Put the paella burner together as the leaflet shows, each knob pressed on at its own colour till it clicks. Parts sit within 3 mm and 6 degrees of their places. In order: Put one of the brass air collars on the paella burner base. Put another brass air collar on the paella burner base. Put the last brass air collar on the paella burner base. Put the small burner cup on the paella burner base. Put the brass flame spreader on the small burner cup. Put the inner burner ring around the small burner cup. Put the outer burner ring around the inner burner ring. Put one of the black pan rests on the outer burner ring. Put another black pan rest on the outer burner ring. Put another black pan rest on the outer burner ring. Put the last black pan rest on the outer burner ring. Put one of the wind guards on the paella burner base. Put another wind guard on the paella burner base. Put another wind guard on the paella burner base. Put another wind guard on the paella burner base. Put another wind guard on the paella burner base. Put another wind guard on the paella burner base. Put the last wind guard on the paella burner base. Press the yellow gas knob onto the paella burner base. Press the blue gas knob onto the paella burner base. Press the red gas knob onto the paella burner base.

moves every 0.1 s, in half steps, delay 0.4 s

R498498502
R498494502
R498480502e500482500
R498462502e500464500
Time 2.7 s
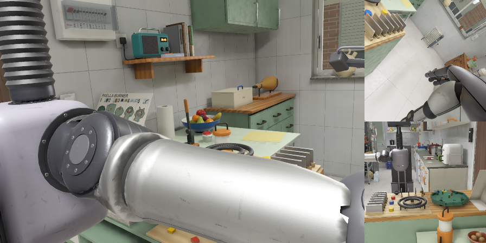C512 R586538355500600500565500576081t513490603i518589604m503590605r489590602e533533287

R498444502e500448500
R498434502e502440502
R498436502e502442502
R498442502e500446500
R498454502e498452498
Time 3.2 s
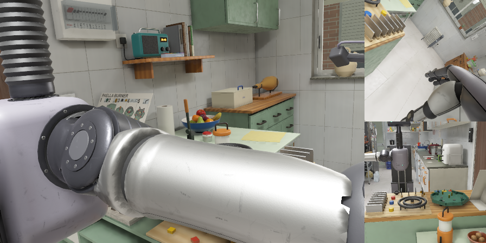C512 R586535355500600500565500576081t513490603i518589604m503590605r489590602e533531287

R498470500e496466496
hold
hold
R500498502
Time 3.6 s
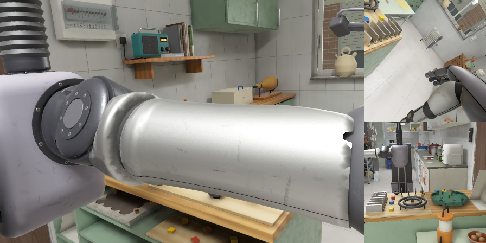C512 R586525355500600500565500576081t513490603i518589604m503590605r489590602e533521287

hold
hold
hold
B500501500
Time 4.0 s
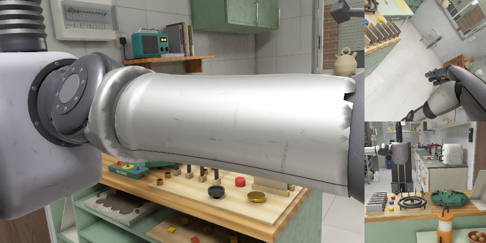C512 R586521355500600500565500576081t513490603i518589604m503590605r489590602e533517287

B501505500
B503513500
B505522500
B507531500
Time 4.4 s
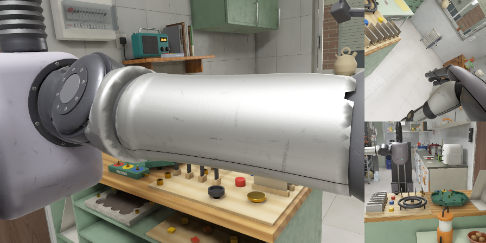C512 R586521355500600500565500576081t513490603i518589604m503590605r489590602e533516287

B509539500
B511545500
B512551500
B513556500
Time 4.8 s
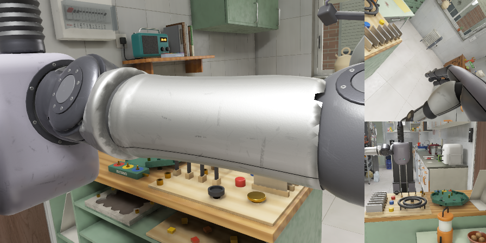C512 R582521360500600500565500576081t513490603i518589604m503590605r489590602e530516291

B514561500
B515565500
B516567500
B516568500
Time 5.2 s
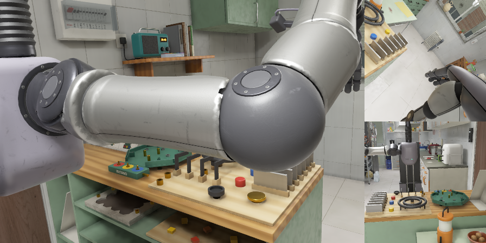C512 R570521377500600500565500576081t513490603i518589604m503590605r489590602e518516307

B515568500
B515567500
B515566500
B515563500
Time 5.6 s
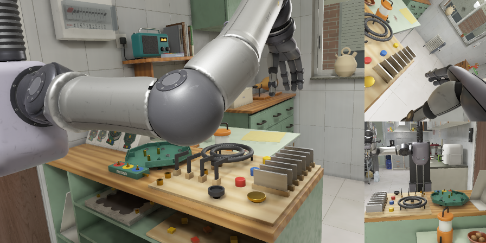C512 R552521401500600500565500576081t513490603i518589604m503590605r489590602e501516330

B514558500
B512553500
B511547500
B510541500
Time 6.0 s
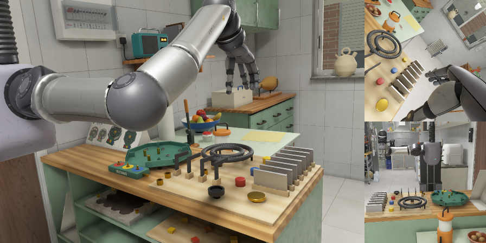C512 R534521425500600500565500576081t513490603i518589604m503590605r489590602e483516354

B508534500
B506526500
B504517501
B502508500
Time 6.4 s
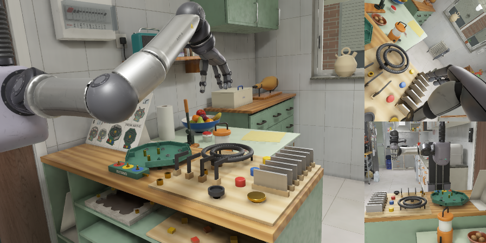C512 R521521443500600500565500576081t513490603i518589604m503590605r489590602e469516373

hold
hold
hold
hold
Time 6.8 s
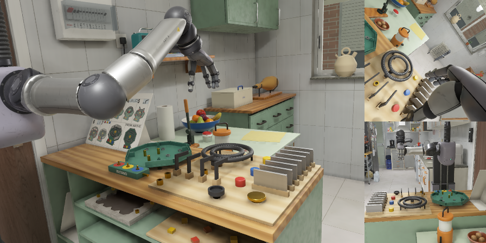C512 R514521452500600500565500576081t513490603i518589604m503590605r489590602e462516383

hold
hold
Ri501500500r500491501
Rm501500500r500464495
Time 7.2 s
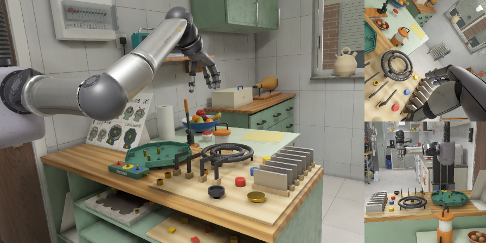C512 R515521451500600500565500576081t513490603i518589604m503590605r489590602e462516384

Ri502500500m502500500r502446473
Rr502456456
Rr502479460
hold
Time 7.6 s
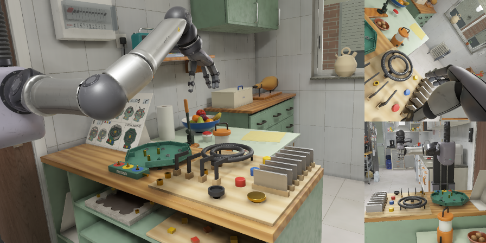C512 R515521452500600500565500576081t513490603i518589604m503590605r489585603e462516384

hold
R498500504t500501500i500499500m500499500r500500497
R498500522498496498500t500509501i500488501m500491500
R498500546499492494500t500512501i500485501m500488500
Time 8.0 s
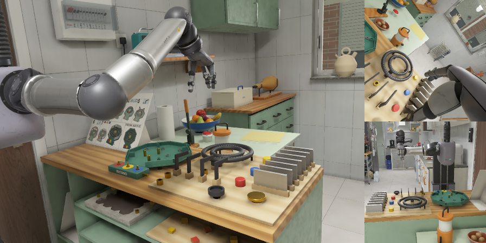C512 R515521452500600500565500576081t513490603i520589604m505590605r491533560e462516384

R495508572499486490500t500515501i500487500m500488500
R496524588497484486500t500513500i500489500m500488500
R496558588497484486500t500513500i500488500m500488500
R495592576499486488500t500511500i500495500m500488500
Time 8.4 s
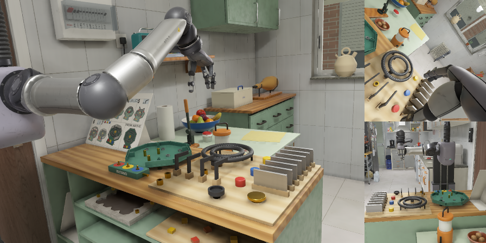C512 R515521453500600500564500577076t513494604i520582605m505585605r491533556e462516384

R494622560501488492500t500505500i500495500m500495500
R496640546501492494500t500503500i500497500m500495500
R497650534501494494500t500502500i500498500m500498500
R496654526t501516497i499492499m500491498r500501498
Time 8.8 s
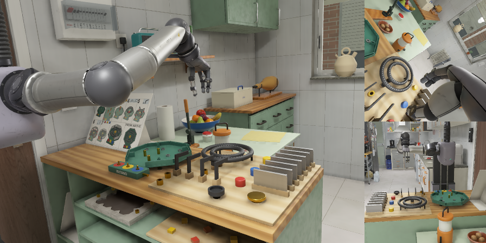C512 R515527467508600498557497582045t513510605i520566605m505569605r491533555e464511387

R496652518500496496500t500504500i500497500m500498500r500501500
R495644512t501516496i499491498m500491497r500500499
R495620506t499493501i501503500m500503501r500500501
R496590502
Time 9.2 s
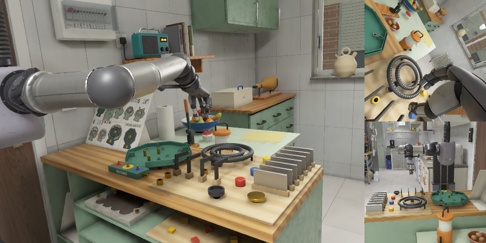C512 R515550475511599498553495585035t513515605i520563605m505563605r491533555e465512388

R498552502502498500500
hold
R498506500
hold
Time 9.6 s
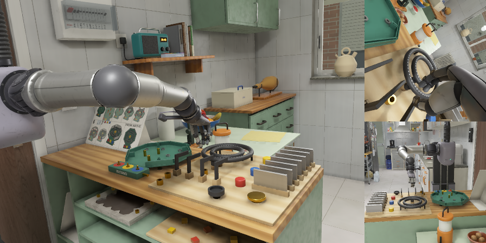C512 R514573477513599499552495585022t513524603i519558604m505559604r491534555e467512391

hold
hold
hold
R498496502
